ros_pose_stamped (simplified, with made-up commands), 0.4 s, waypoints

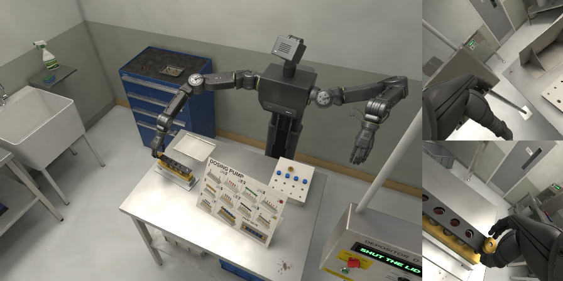R 608 -515 1033, 0 1 -100, 99 -13 0, 39, tips 12 14 105, 20 65 105, 6 65 105, -8 34 56, -18 33 50. L 390 412 1304, 0 0 -100, -100 0 0, 81, tips 13 10 103, 18 -89 104, 3 -90 105, -11 -90 102, -24 -88 86. Base. Camera 1322 306 2197, -58 -38 -72, -50 87 -5
right_pose: {position: {x: 0.6076, y: -0.5148, z: 1.0335}, orientation: {x: -0.752, y: -0.659, z: -0.002, w: 0.003}}
right_gripper: {position: 0.0388}
right_thumb: {thumb_x: 0.0125, thumb_y: 0.0136, thumb_z: 0.1046}
right_index: {index_x: 0.0203, index_y: 0.0648, index_z: 0.1052}
right_middle: {middle_x: 0.0057, middle_y: 0.0651, middle_z: 0.1054}
right_ring: {ring_x: -0.0083, ring_y: 0.0337, ring_z: 0.0555}
right_little: {little_x: -0.0179, little_y: 0.0331, little_z: 0.0503}
left_pose: {position: {x: 0.3902, y: 0.4115, z: 1.3035}, orientation: {x: 0.707, y: -0.707, z: 0.000, w: 0.000}}
left_gripper: {position: 0.0806}
left_thumb: {thumb_x: 0.0126, thumb_y: 0.0104, thumb_z: 0.1033}
left_index: {index_x: 0.0177, index_y: -0.0891, index_z: 0.1042}
left_middle: {middle_x: 0.0033, middle_y: -0.0896, middle_z: 0.1052}
left_ring: {ring_x: -0.0106, ring_y: -0.0901, ring_z: 0.1021}
left_little: {little_x: -0.0237, little_y: -0.0879, little_z: 0.0857}
base: {forward: 0.0000, left: 0.0000, turn_left: 0.000}

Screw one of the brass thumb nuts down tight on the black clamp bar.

right_pose: {position: {x: 0.6076, y: -0.5167, z: 1.0328}, orientation: {x: -0.752, y: -0.659, z: -0.001, w: 0.004}}
right_gripper: {position: 0.0223}
right_thumb: {thumb_x: 0.0124, thumb_y: 0.0239, thumb_z: 0.1046}
right_index: {index_x: 0.0203, index_y: 0.0546, index_z: 0.1052}
right_middle: {middle_x: 0.0057, middle_y: 0.0544, middle_z: 0.1054}
right_ring: {ring_x: -0.0083, ring_y: 0.0336, ring_z: 0.0555}
right_little: {little_x: -0.0177, little_y: 0.0331, little_z: 0.0503}
left_pose: {position: {x: 0.3915, y: 0.4118, z: 1.3030}, orientation: {x: 0.707, y: -0.707, z: 0.000, w: 0.001}}
base: {forward: -0.0001, left: 0.0000, turn_left: 0.000}
